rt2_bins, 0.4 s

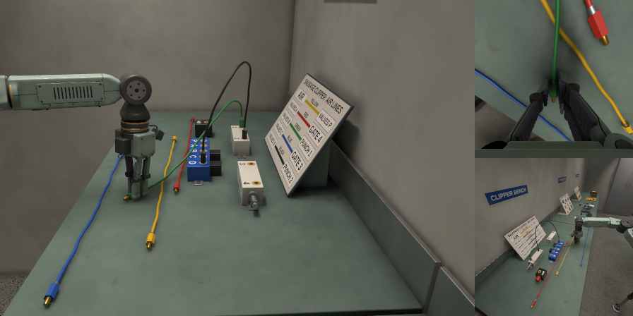R 762 -216 21, -5 -7 -100, 77 -63 0, 14. Base. Camera 934 -1074 452, 8 92 -38, 100 -8 2

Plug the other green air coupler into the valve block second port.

0 128 128 150 128 128 128 255 128 128 128
